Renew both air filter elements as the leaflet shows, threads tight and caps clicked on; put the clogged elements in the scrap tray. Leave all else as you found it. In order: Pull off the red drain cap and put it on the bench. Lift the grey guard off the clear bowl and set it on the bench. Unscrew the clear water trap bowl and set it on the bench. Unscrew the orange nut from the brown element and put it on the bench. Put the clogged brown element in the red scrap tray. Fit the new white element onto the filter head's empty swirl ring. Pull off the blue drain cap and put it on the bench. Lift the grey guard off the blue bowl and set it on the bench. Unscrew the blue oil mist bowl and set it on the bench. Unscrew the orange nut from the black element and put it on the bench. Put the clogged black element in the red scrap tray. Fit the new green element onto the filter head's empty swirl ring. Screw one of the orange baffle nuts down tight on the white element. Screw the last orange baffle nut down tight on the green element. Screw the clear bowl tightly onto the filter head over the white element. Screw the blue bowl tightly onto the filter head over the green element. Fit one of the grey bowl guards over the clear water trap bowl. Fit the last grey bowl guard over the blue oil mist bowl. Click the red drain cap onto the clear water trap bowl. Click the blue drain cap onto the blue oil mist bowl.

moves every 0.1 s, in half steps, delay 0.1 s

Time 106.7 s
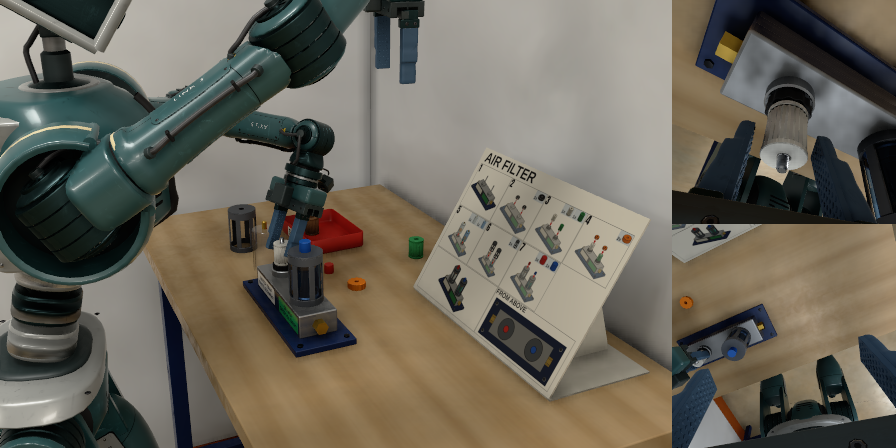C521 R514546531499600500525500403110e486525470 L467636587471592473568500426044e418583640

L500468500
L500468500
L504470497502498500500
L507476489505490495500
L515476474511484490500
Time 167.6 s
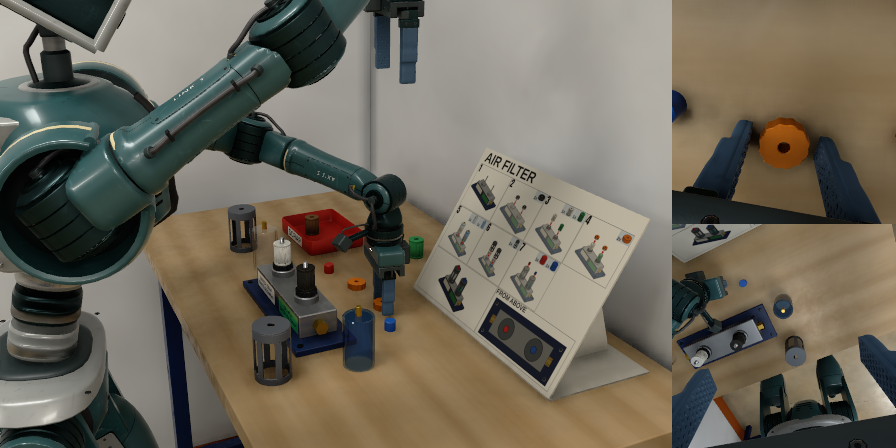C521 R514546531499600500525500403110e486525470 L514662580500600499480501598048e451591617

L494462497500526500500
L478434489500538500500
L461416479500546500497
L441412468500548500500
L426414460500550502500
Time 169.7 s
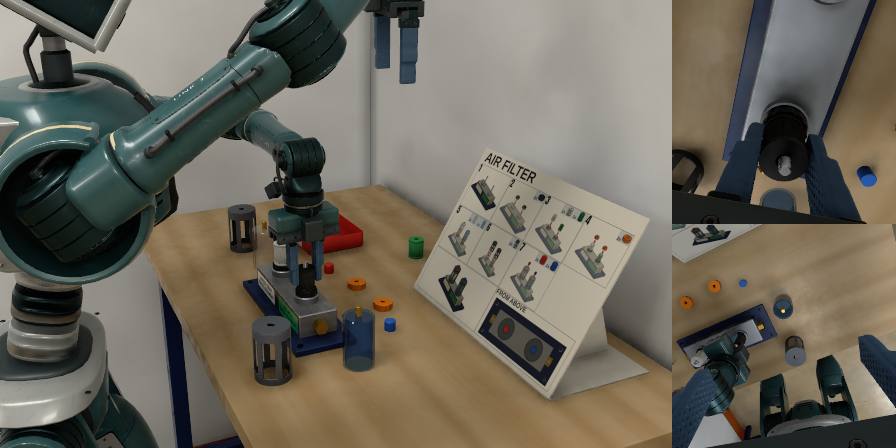C521 R514546531499600500525500403110e486525470 L480640561500600500589500545031e444582626

hold
L500484500500496500500
L500466500500490500500e503476504
L500450500500486500500
L498438502500484500500
L499432510500482500500
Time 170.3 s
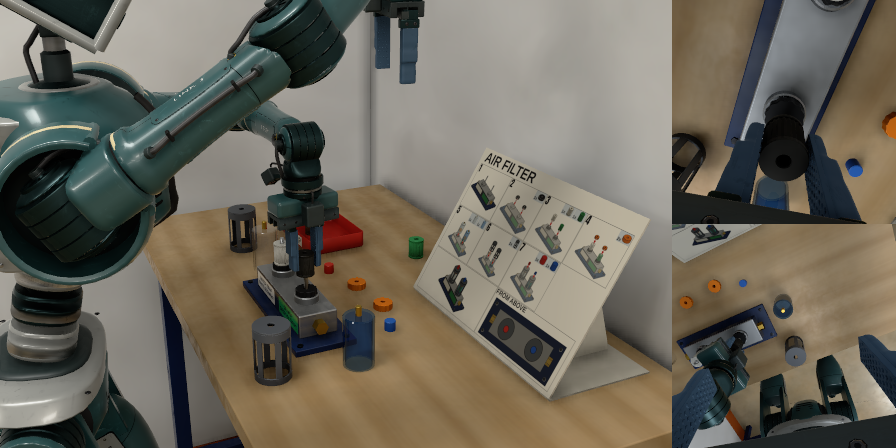C521 R514546530499600500525500403110e486525470 L480628561500600500584500555031e444577627

L502434526500482502500
L502452560500482502500
L503472594500482500500
L503494613500482500500
L504508617500482500500
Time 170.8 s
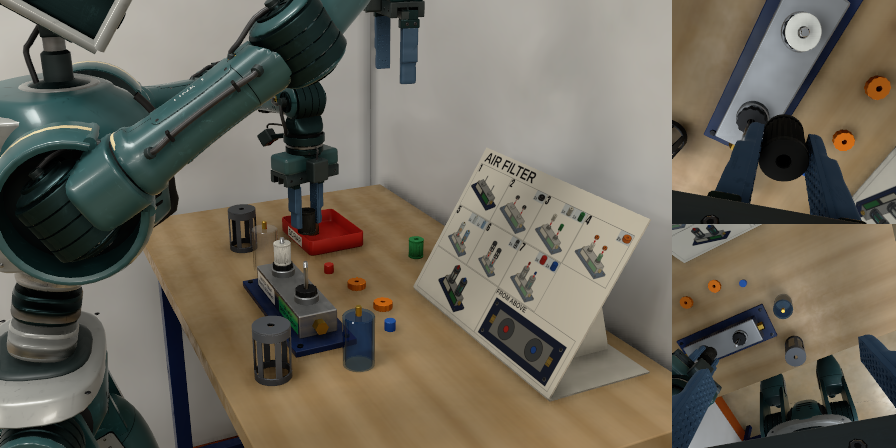C521 R514546531499600500525500403110e486525470 L480619580500600500574500567031e431572636

L504520617500482500500
L506524614502482500500
L506528614502482500500
L504534615500482500500
L503536613500482500500
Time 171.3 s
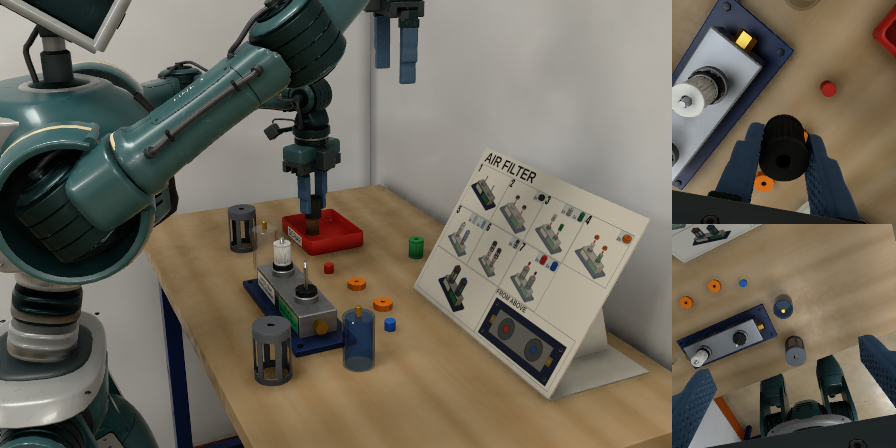C521 R514546531499600500525500403110e486525470 L482627615499600499560501580031e413573642

L503538611502482500500e471498506
L505540610502482500500
L505542608500482500500
L503544607500482500500
L504544600502482500500
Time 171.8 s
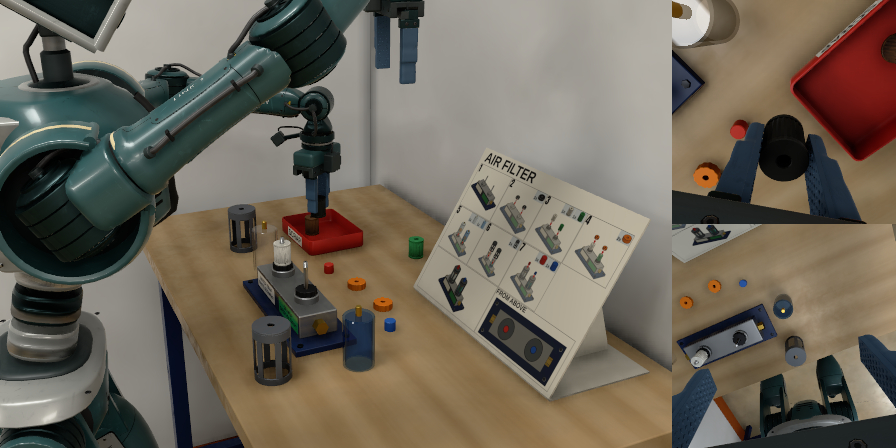C521 R514546531500600500525500403110e486525470 L482637642499600499547502588031e408574643

L505538578502482500500
L504530556502484498500
L503522536502486498500
L502514518500490500500
L501506506500494500500
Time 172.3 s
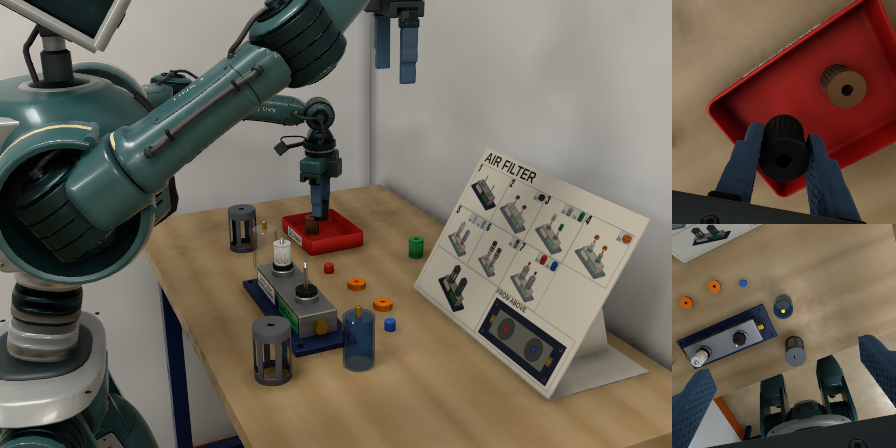C521 R514546531500600500525500403110e486525470 L483645657499600499533501594031e411577642

hold
L500500500
hold
L502504500
L502516498
L501532494
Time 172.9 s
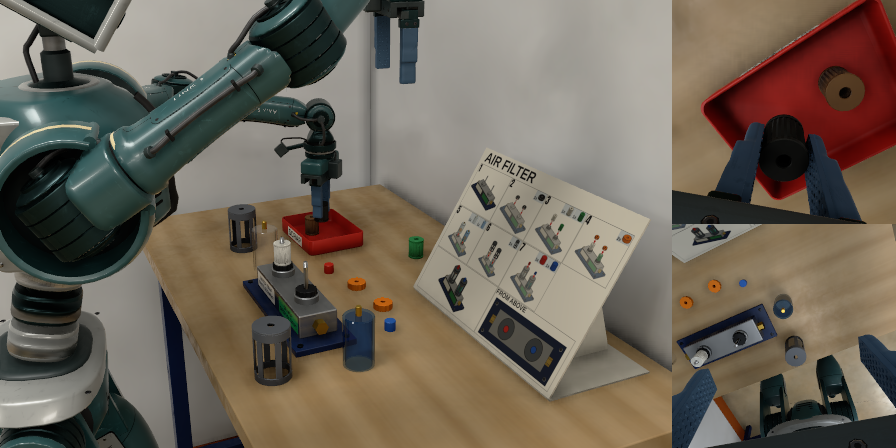C521 R514546531499600500525500403110e486525470 L483647657500600499533501594031e411578642

L501548494
L501558496
L502546498
L500528500
L500512498
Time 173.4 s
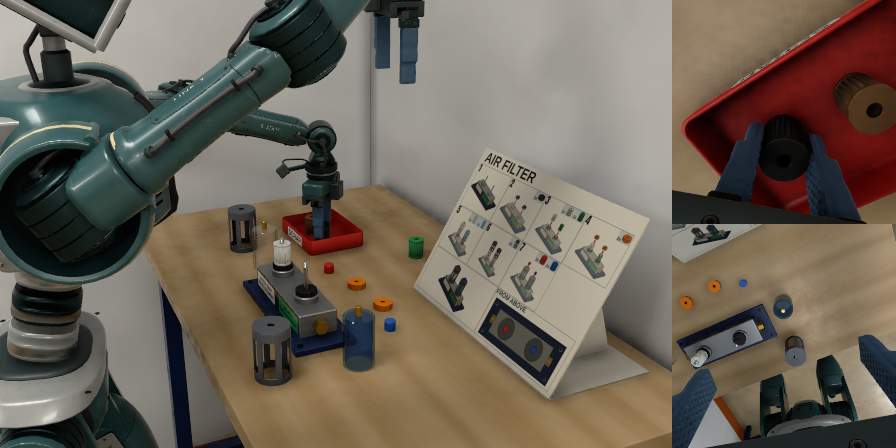C521 R514546531499600500525500403110e486525470 L484658656500600499533501595031e414582641

L498506498
hold
hold
L500500500500500500500
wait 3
L500500500500500500515
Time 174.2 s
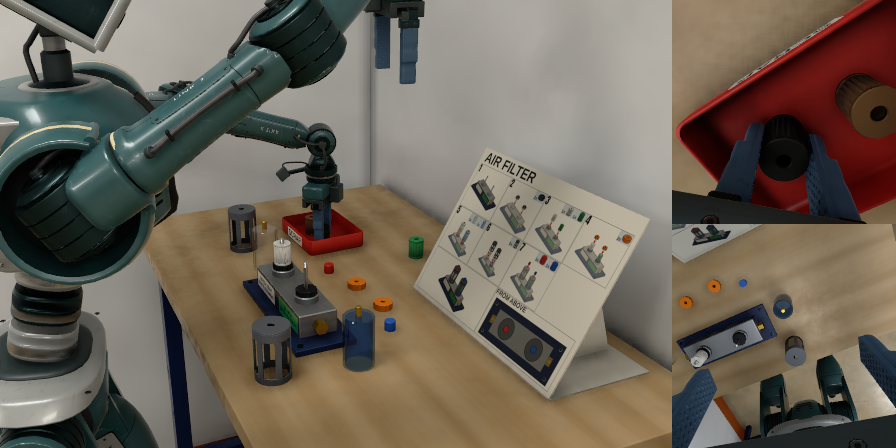C521 R514546530499600500525500403110e486525470 L484658656500600500533500595031e413582641

L500500500500500500514
hold
hold
hold
L500488500498494498500
L502474500497488494500
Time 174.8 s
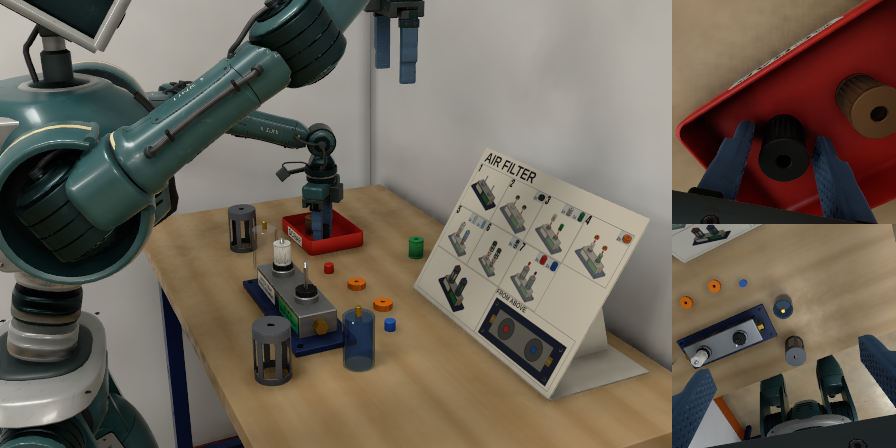C521 R514546531499600500525500403110e486525470 L484657656501600499531501595045e413581641

L508456497496480488500
L517442494496474486517
L550446483498470484500
L588460468500470482500
L613478456500470484500
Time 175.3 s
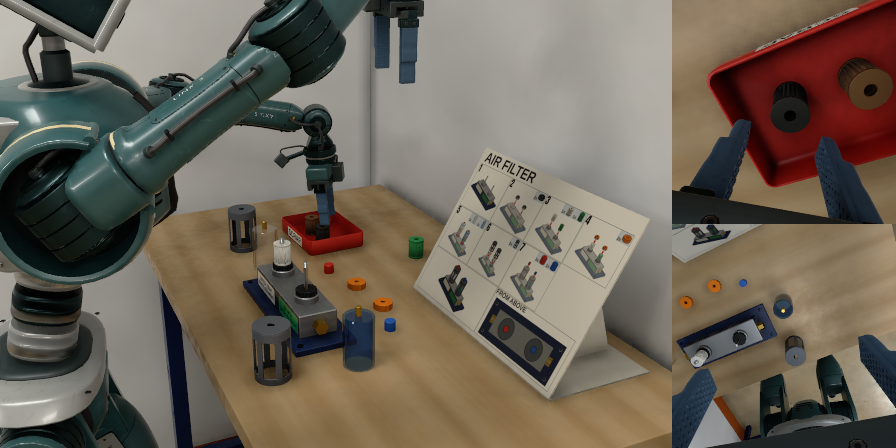C521 R514546531500600500525500403110e486525470 L495645652515599499507500600062e413579642

L623490455500470484500
L623498455500472482500
L621504457502470482500
L604510464504470483500
L583514472506472483500
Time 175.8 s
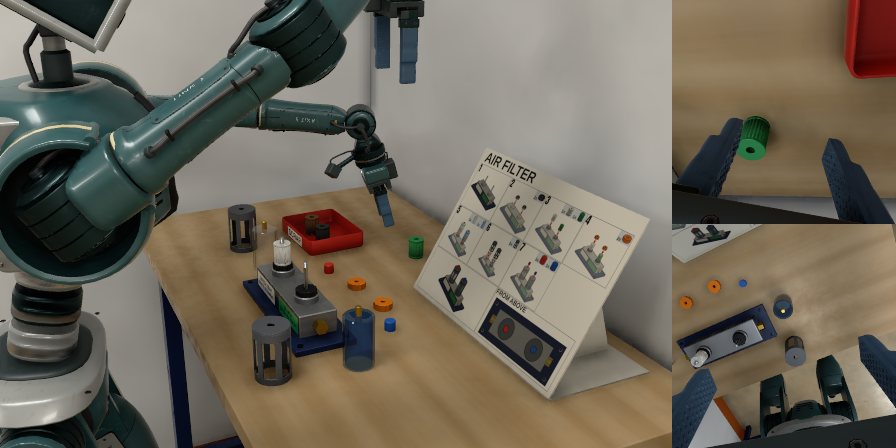C521 R514546531500600500525500403110e486525470 L527644640529596505479501598062e437583631

L554514484506476485500
L529512492505480489500
L514508498503488494500
L504504499501496496500
hold
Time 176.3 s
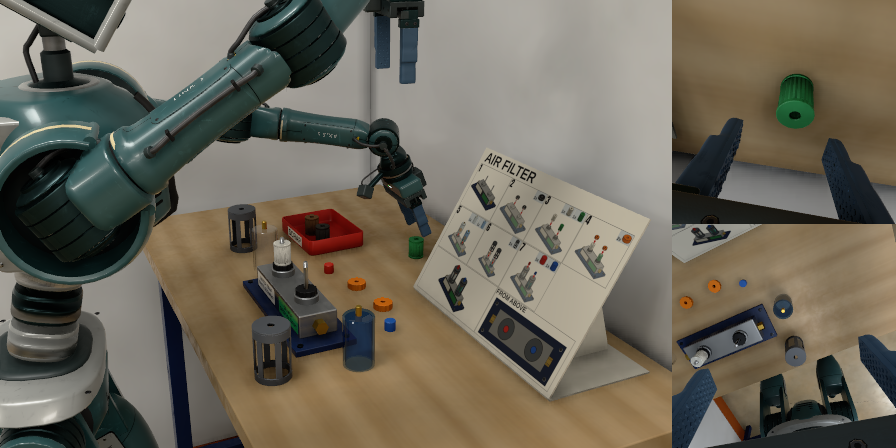C521 R514546531500600500525500403110e486525470 L535647637536592513464501593062e441585627

hold
L499514504500500500486
L497532508
L497546508
L499550506
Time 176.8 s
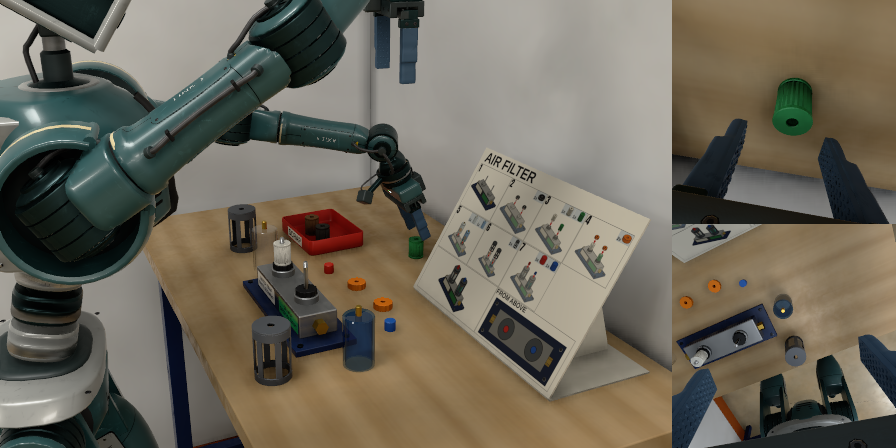C521 R514546531499600500525500403110e486525470 L535651639536592513464501593048e442587627

L500540502
L498524500
L500510500
hold
hold
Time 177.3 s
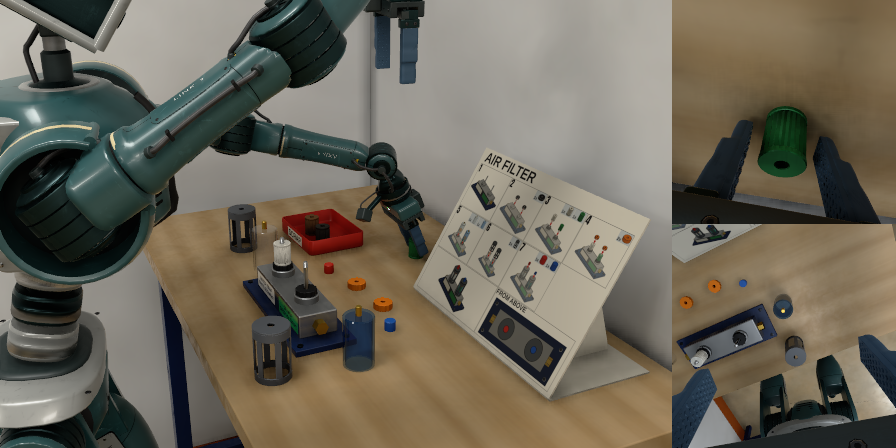C521 R514546531500600500525500403110e486525470 L535659639536592513464501593048e442590625

L500500500500500500460
L500500500500500500460
L500500500500500500460
L500500500500500500461
hold
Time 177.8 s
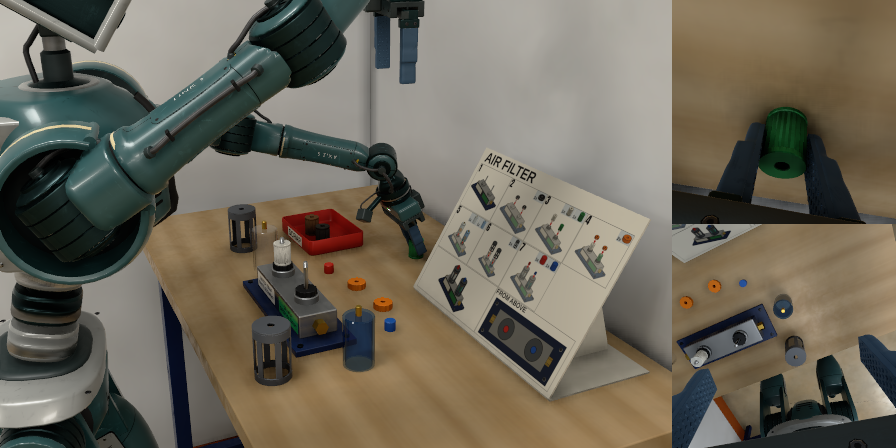C521 R514546531499600500525500403110e486525470 L535659639536592513464501593030e442590625

hold
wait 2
L498486498500510500500
L495470491500522500500
L480456470500534500500
L463448449500542500500e451470541
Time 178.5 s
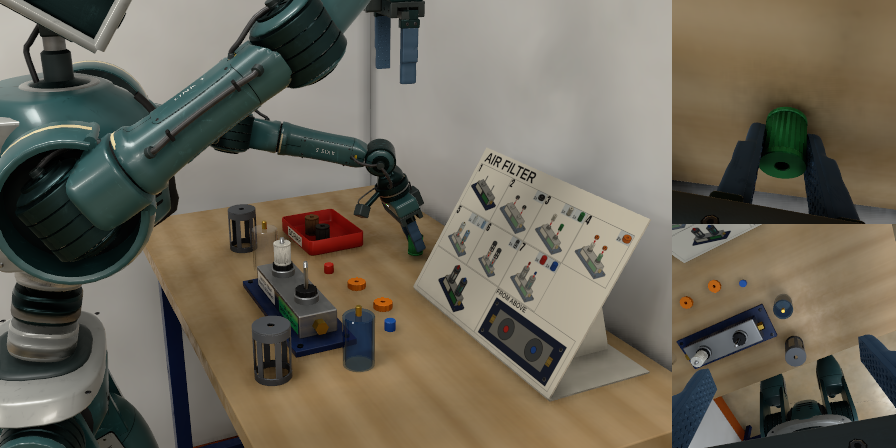C521 R514546531499600500525500403110e486525470 L534655637537592509475500597029e438588629

L448446430500544500500
L438450418498544502500
L433454410498546502500
L431458411498546500500
L431460411498546500500
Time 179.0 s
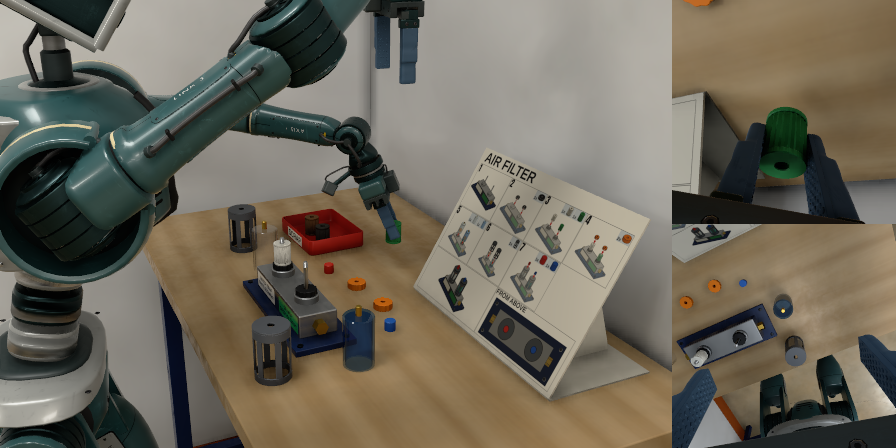C521 R514546531499600500525500403110e486525470 L516640614538592492521500598029e423581638

L431462409498546502500
L429464407500546502500
L429466407500546500500
L429466409498546500500
L429468409498546502500
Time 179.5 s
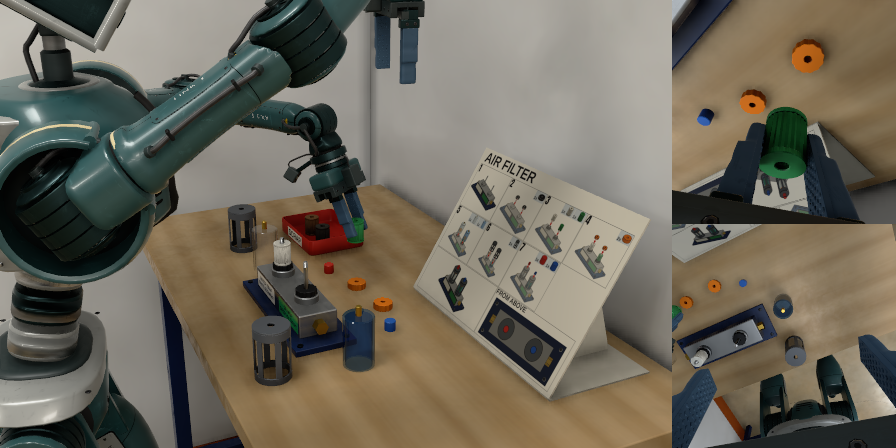C521 R514546531499600500525500403110e486525470 L499631592532592478557499582029e415578641

L429472411500546502500e500488502
L432474414500546500500
L444482429498546500500
L456490447498544502500
L471496466498536502500
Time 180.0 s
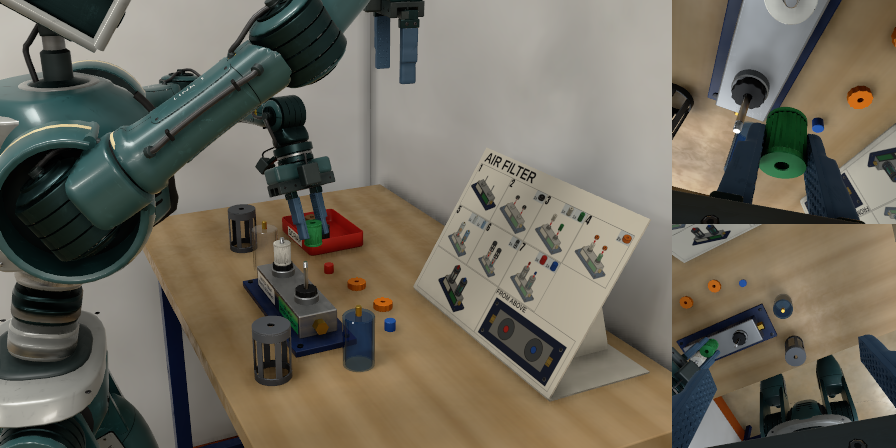C521 R514546531499600500525500403110e486525470 L480624569518592466588500547029e417576641

L483500478500528500500
L492502489500514500500
hold
hold
L506504483
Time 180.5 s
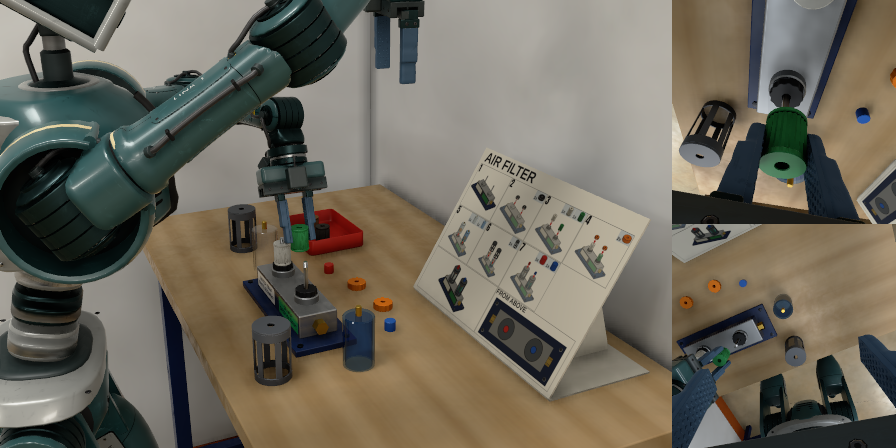C521 R514546531499600500525500403110e486525470 L478624566514592464593500536029e419577640

L512506466
L513508466
L509508477
L504506487
hold
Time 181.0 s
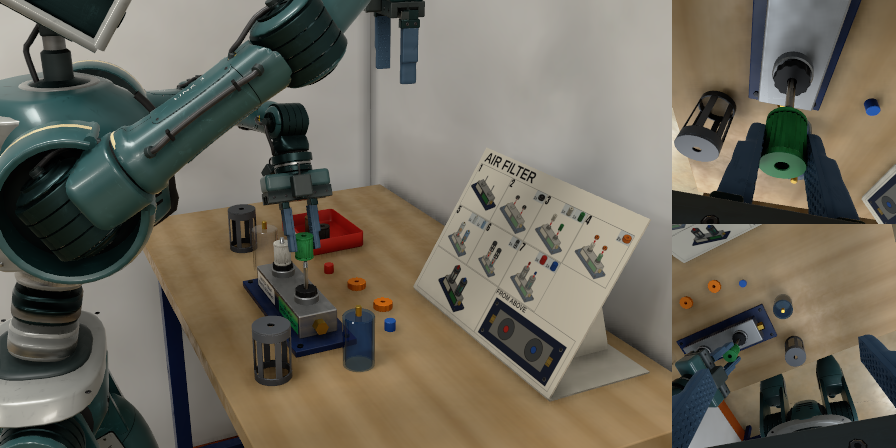C521 R514546530499600500525500403110e486525470 L480626559514592464593500536029e426579638

hold
hold
L500502500
L500506502
L500508502
L500508500
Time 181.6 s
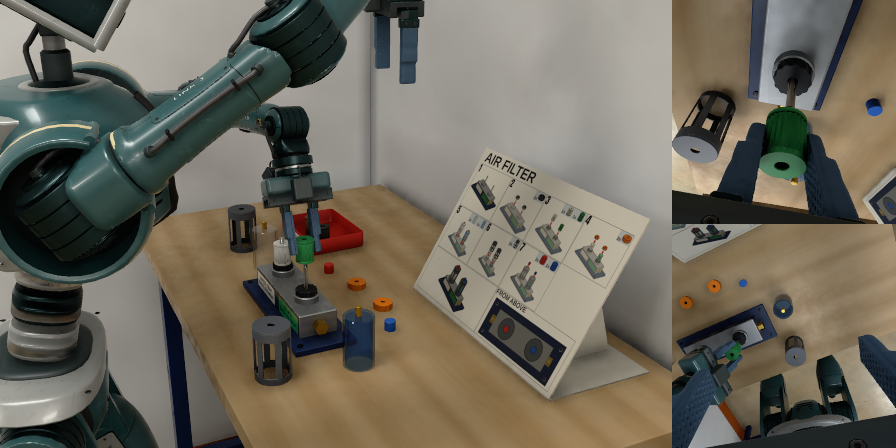C521 R514546531499600500525500403110e486525470 L480627559514592464593500536029e426579638

L500508500
L500510500
L500510500
L500504498
hold
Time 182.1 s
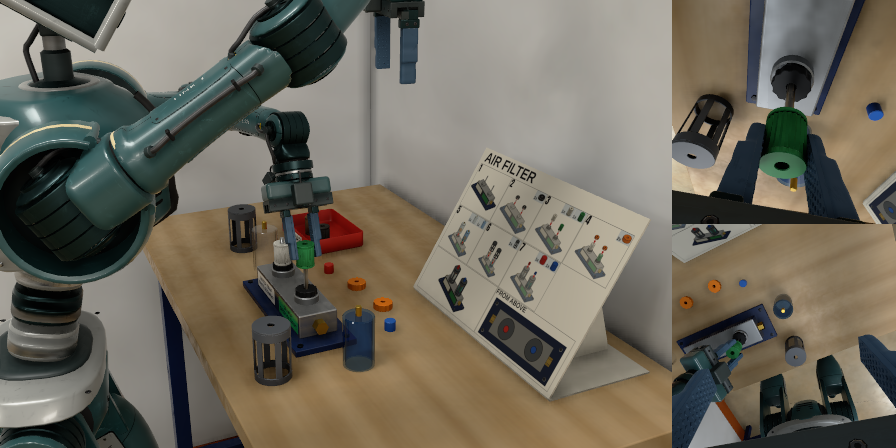C521 R514546531499600500525500403110e486525470 L480629559514592464593500536029e425580638

hold
L500516498
L500532498
L500544498
L498546498498502502500e500510498
L500532498
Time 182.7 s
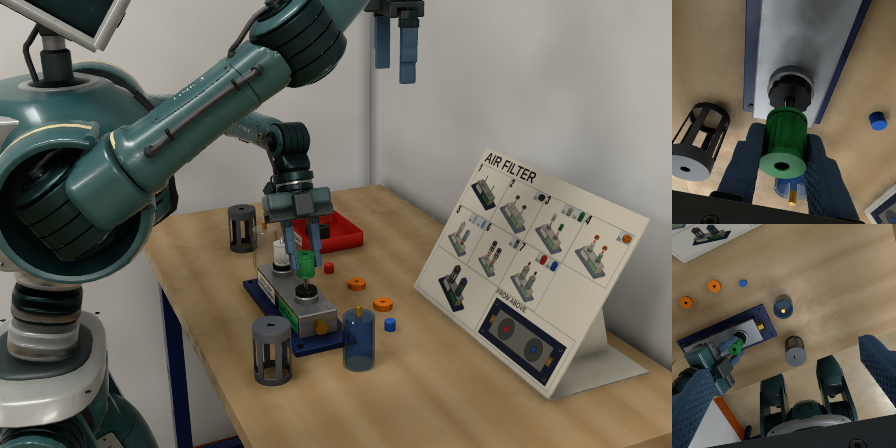C521 R514546531499600500525500403110e486525470 L480637560513592463594501535029e425583637

L500518498500500500500
L500508498
L500504498
hold
hold
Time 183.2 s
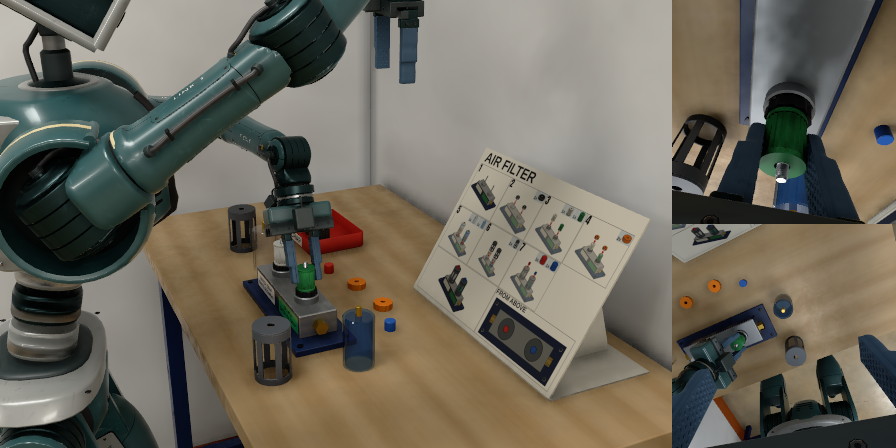C521 R514546531499600500525500403110e486525470 L480639560513592463594501535029e425583637

L500500500
hold
hold
hold
L500500500500500500515
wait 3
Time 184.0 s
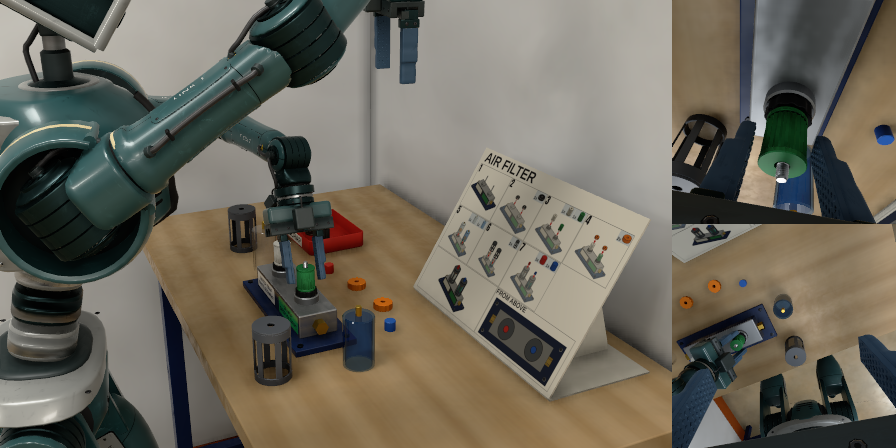C521 R514546531499600500525500403110e486525470 L480639559513592463594501535044e425584637

L500496500
L500482498
L500472498
L500468500
L500466500
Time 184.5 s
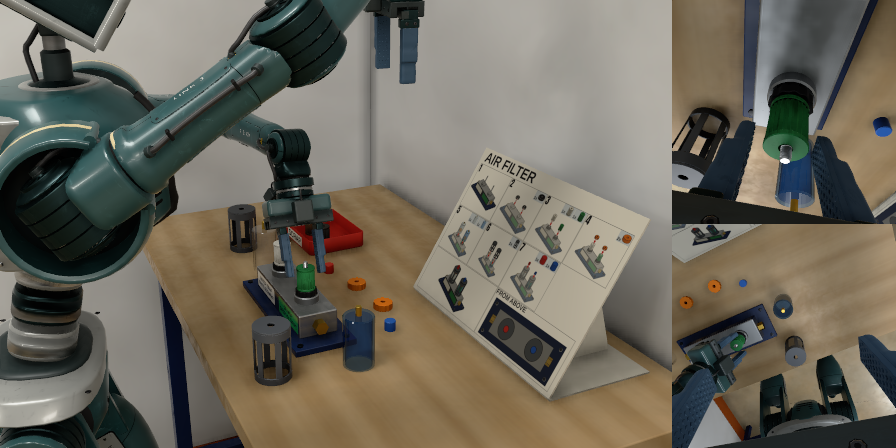C521 R514546531499600500525500403110e486525470 L480634559513592463594501535044e425582637

L500466500
L505472505502492500521
L513482518506476501500
L522498541511456507500
L538518573514436510500
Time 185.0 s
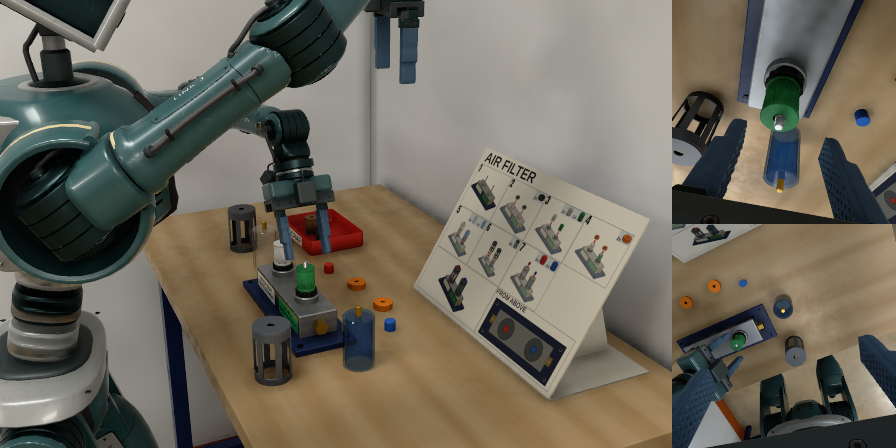C521 R514546530500600500525500403110e486525470 L484629566518594473582501557065e425579638

L550536596514424512500
L553548604514420516500
L553556604513420518500e517506492
L550562600509420519500e523508489
L545562591507420519500
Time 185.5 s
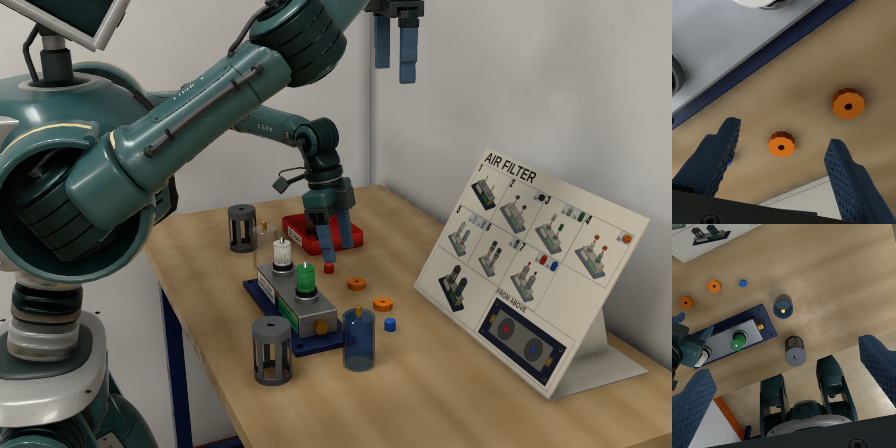C521 R514546530500600500525500403110e486525470 L497642591514599494527502596065e428580637

L534556570505420520500
L521546548500426518500
L509532525498440514500
L503520510499460510500
L502510502501480504500
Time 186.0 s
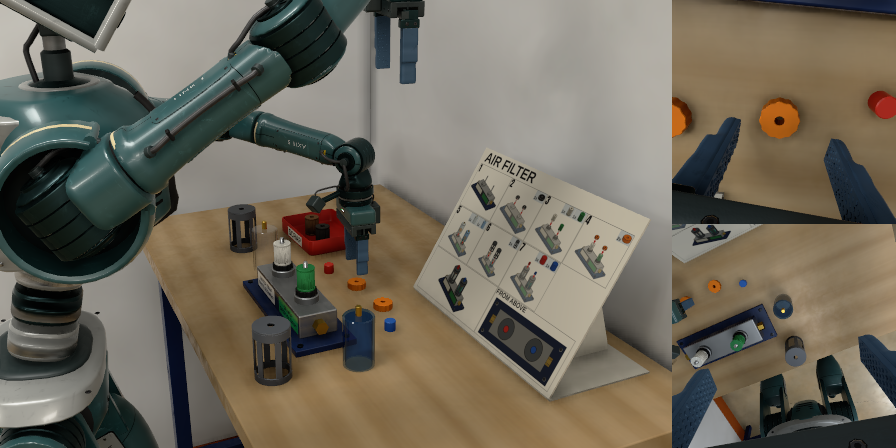C521 R514546531500600500525500403110e486525470 L502653603500600499467500594065e434585632

hold
hold
L499508496500502500486
L499520494
L499532494
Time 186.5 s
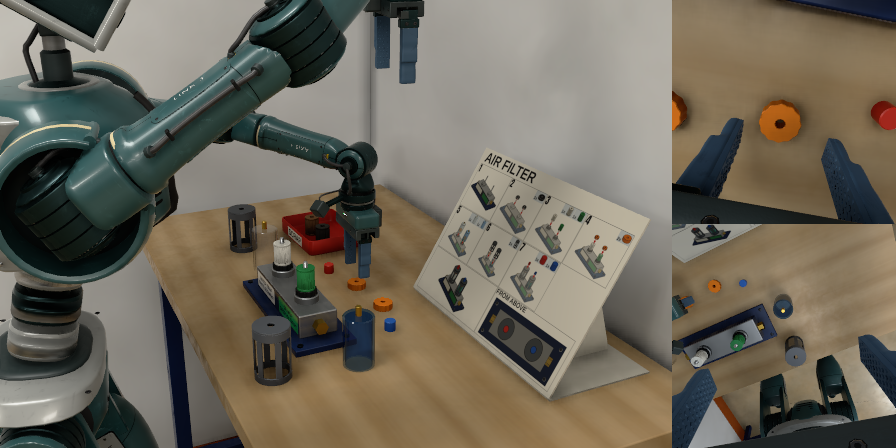C521 R514546531499600500525500403110e486525470 L502655602499600500465500594052e435586631

L501538494
L501530496
L500516498
L500508500
hold
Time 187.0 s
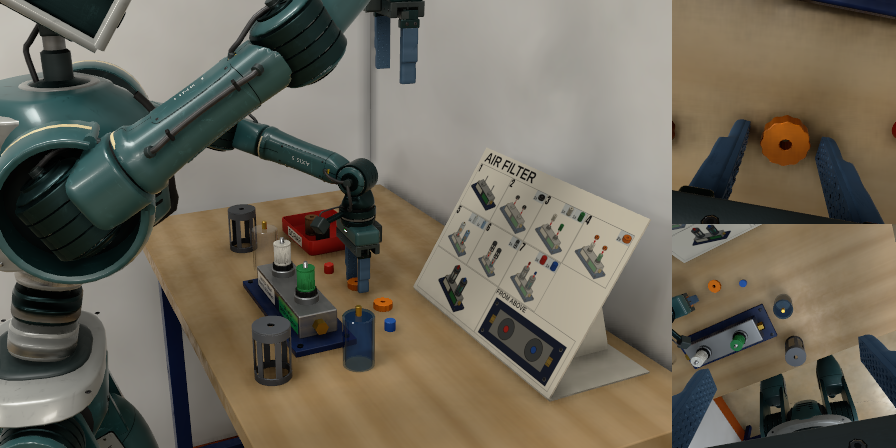C521 R514546531499600500525500403110e486525470 L502662601499600500465500594051e436589630

hold
L498500500500500500460
L498500500500500500460
L500500500500500500460
L500500500500500500460
hold
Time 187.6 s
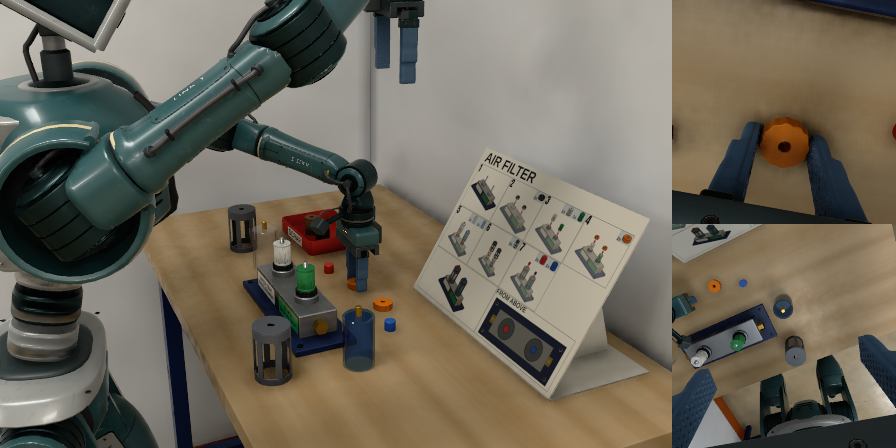C521 R514546531499600500525500403110e486525470 L502662601499600500465500594033e436589630

hold
hold
hold
L500482500500480500500
L496458499500458500500
L479430491500440500500
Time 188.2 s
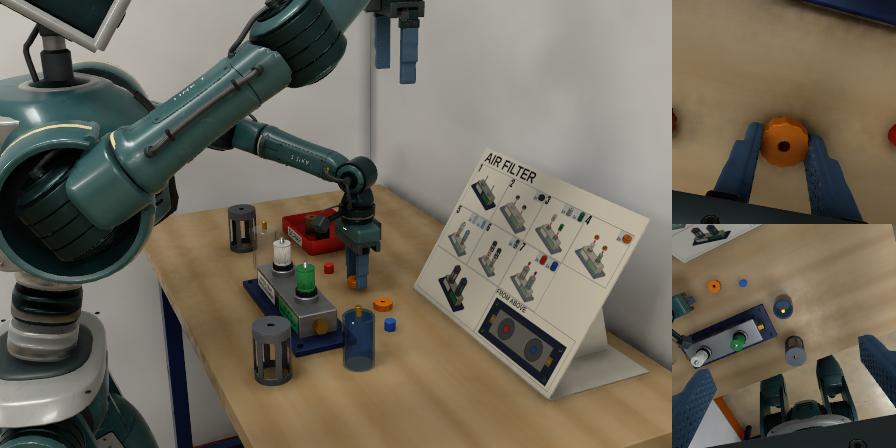C521 R514546531499600500525500403110e486525470 L502658601500600500451500587032e435588631

L455410484500426500500
L434404477500420500500
L419410469500420502500e453464529
L408420464500420502500e453468525
L404432463500418502500e451472523
